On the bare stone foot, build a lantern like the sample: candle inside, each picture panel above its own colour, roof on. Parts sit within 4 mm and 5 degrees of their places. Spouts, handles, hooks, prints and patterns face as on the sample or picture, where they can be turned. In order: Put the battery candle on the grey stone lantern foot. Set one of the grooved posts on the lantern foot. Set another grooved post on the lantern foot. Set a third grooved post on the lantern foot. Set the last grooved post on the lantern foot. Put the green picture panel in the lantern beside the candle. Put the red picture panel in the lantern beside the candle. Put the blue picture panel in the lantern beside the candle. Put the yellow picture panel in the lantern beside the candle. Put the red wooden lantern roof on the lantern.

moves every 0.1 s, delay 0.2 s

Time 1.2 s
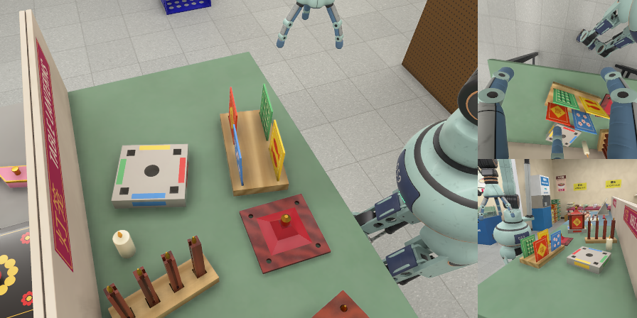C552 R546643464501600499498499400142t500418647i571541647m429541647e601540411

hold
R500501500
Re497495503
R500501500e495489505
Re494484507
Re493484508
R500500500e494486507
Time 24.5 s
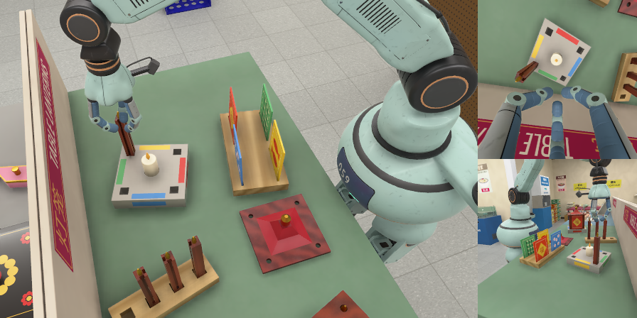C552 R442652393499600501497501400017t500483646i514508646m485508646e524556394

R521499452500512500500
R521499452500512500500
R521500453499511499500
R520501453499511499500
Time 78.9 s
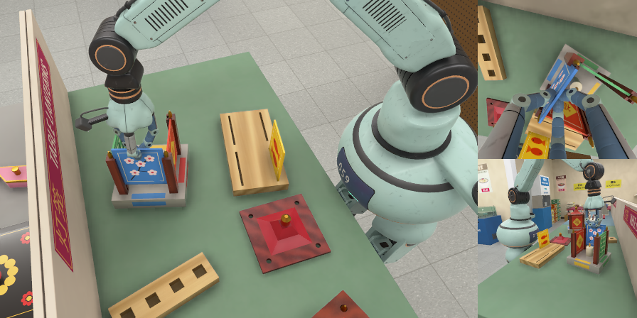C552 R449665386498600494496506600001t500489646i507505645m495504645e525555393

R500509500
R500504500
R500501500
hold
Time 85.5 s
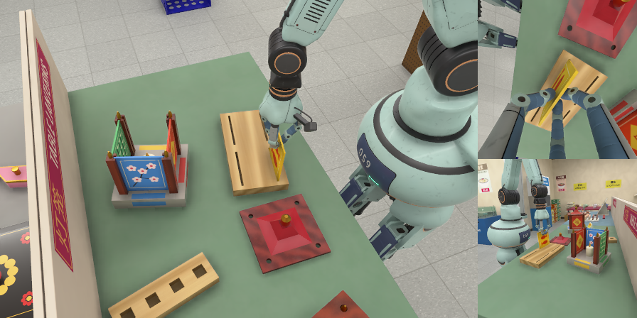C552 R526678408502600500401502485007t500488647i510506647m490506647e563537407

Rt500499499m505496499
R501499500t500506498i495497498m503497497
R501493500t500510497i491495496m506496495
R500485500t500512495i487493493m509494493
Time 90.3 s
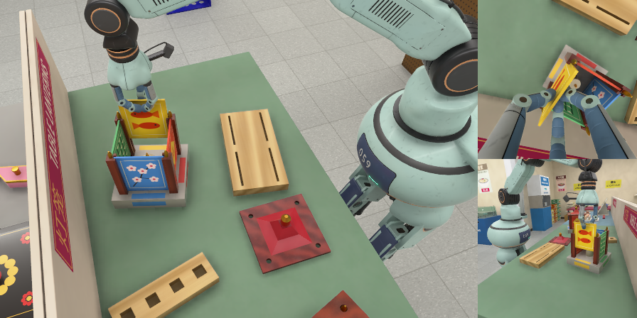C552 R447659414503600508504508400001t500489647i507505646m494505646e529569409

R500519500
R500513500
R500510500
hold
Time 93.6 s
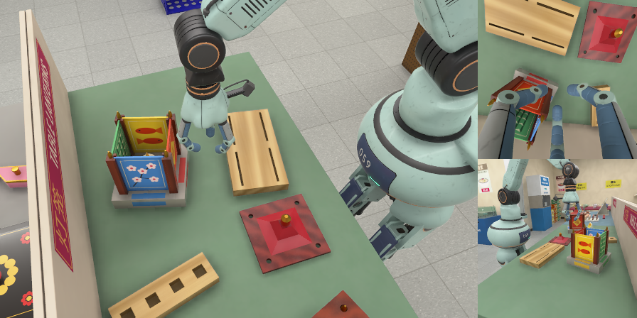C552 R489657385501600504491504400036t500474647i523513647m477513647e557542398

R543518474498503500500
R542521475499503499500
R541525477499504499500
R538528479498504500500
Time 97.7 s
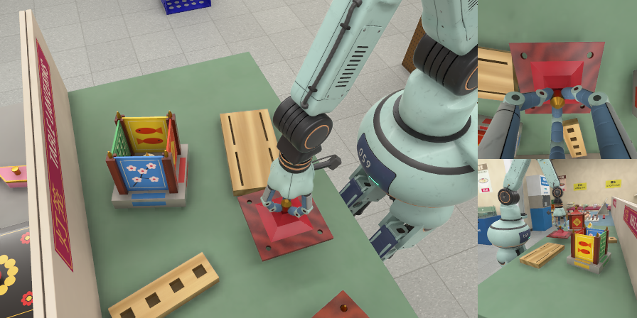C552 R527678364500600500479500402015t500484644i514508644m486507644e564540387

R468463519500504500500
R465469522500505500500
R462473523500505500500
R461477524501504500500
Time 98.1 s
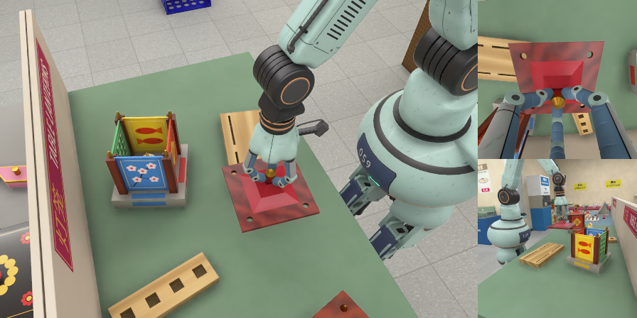C552 R517660370500600499473499404015t500485644i514508644m487508644e572534395

R459480525501504500500
R458482526501505501500
R457484526500505501500
R457486526500505501500
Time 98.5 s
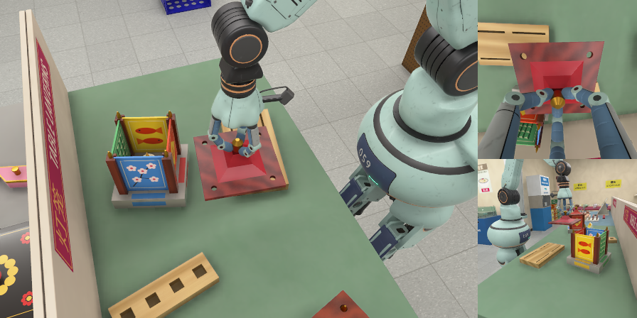C552 R500650381500600500466500406015t500485644i514508644m487508644e568535399

R457489526500505500500
R458492525501505500500
R463498523501506501500
R470504519500506501500
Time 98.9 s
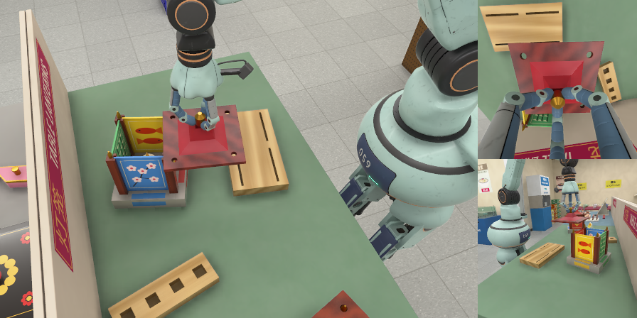C552 R481644392500600499459499409015t500485644i514508644m487508644e558541402

R482508511
R491509505500501501500
R497505501
R500501500
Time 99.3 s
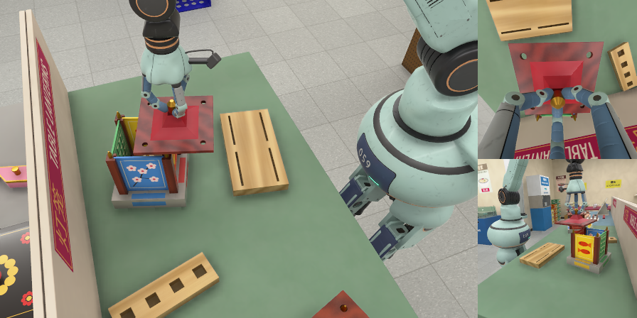C552 R468645400500600499453500412015t500485644i514508644m487508644e548548405

Rt500521486i475485483m524486483
hold
R499500500
R495500500
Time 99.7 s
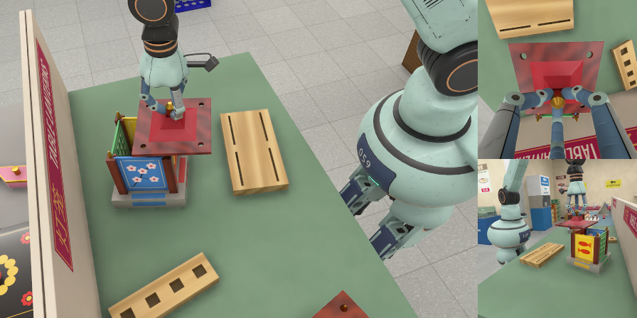C552 R467647401499600500453499412015t500485644i514508644m487508644e547548405

R489499500
R480499500500501500500
R474500500
R471500500499500500500
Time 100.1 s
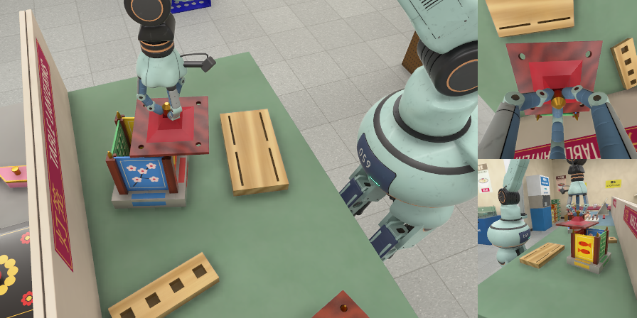C552 R465647401499600500453499412015t500485643i514508645m487508644e545550405

R472500500
R476502500
R482505500
R491507500
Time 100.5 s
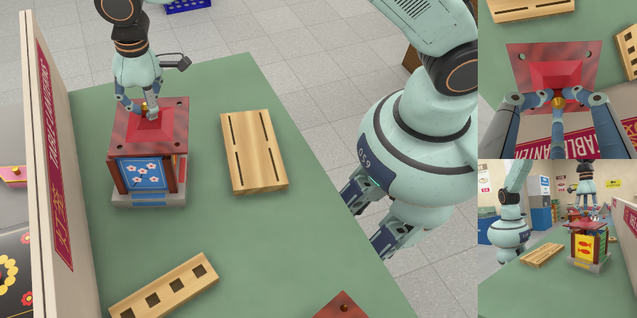C552 R453647401500600499452499412015t500485643i514508645m487508644e536559405

R497508500
R500508500
R501509500
R501509500
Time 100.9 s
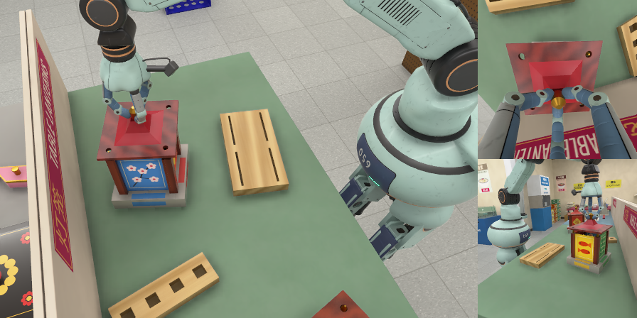C552 R448650401500600499452499412015t500485643i514508645m487508644e532565405

R500507500
R500504500
hold
hold
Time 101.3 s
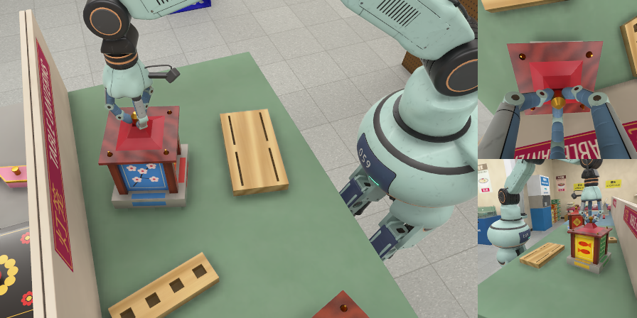C552 R448654401499600499452499412015t500485643i514508645m487508644e532566405

R500501500t500511494i486492492m513492493
Rt500499500i499500500m501500500
Rt500498500i502501500m498501500
Rt500497500i503502500m497502500
Ri502501500
hold
Rt500501500
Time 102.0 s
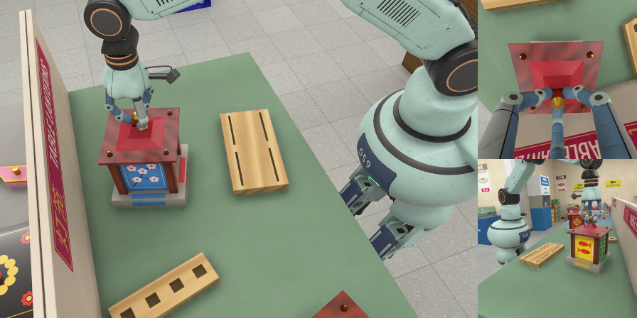C552 R448654401499600499452499412021t500482644i516509644m484510645e531566405

Rt500501500
Ri502501501
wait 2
R500494500t500487502i515509502m488506501
R500486500t500475502i528516501m479512501
R501474501t500476502i522513501m480511501
R504466501t500484501i512507500m486508501
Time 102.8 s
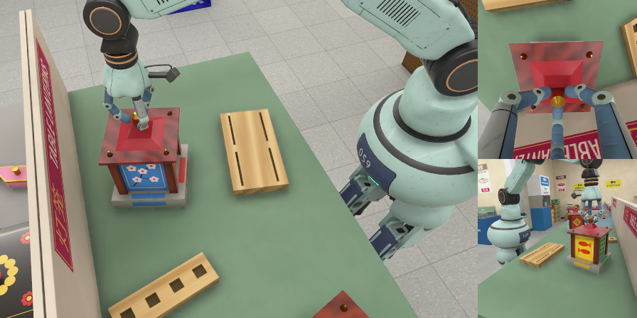C552 R448653401500600499452499412034t500476645i523513646m479512645e532565405

R513463501
R523466501t500497500
R533474502
R540481503t500499500
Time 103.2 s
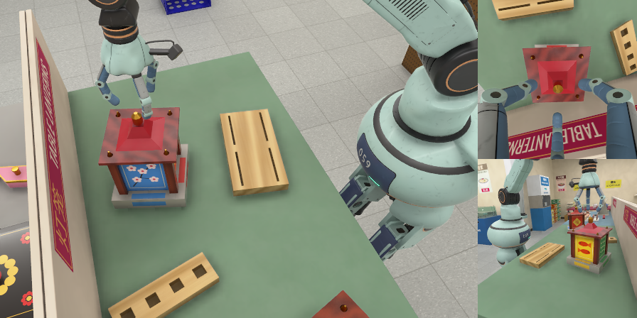C552 R452639401499600499452498412073t500456646i540523646m462522647e536559405

R542486503
R539488502
R528491502m499500500
R518494501
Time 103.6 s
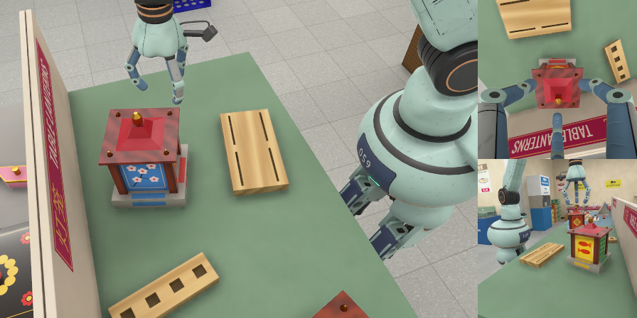C552 R469630402499600499452498412075t500455646i540523646m461522647e551545406

R508498501
R502499500
hold
hold
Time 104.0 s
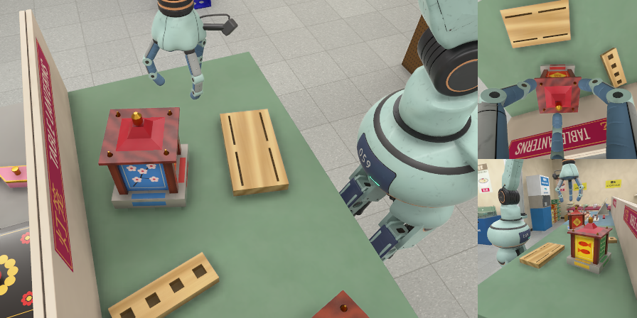C552 R475628403499600499452498412075t500455646i540523646m461522647e559539406

hold
hold
hold
R500501500
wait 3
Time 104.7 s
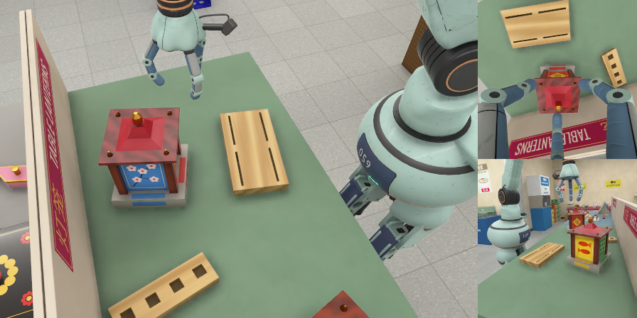C552 R475628402499600499452499412075t500455646i540523646m461522647e559540406

hold
hold
hold
hold
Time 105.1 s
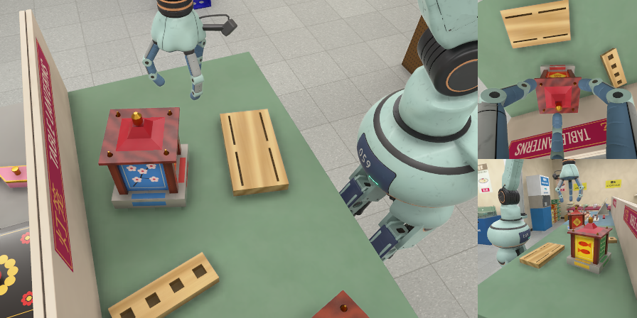C552 R475629402499600499452499412075t500455646i540523646m461522647e559540406

hold
hold
hold
hold
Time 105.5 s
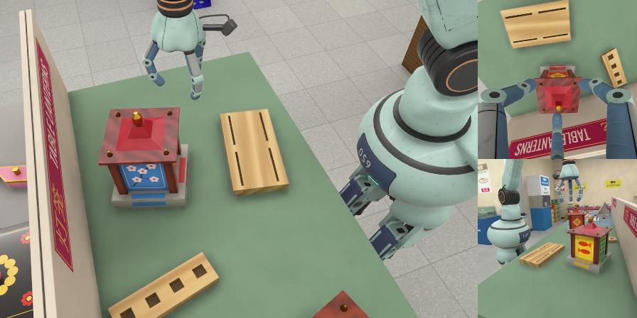C552 R475628402499600499452499412075t500455646i540523646m461522647e559540406

done
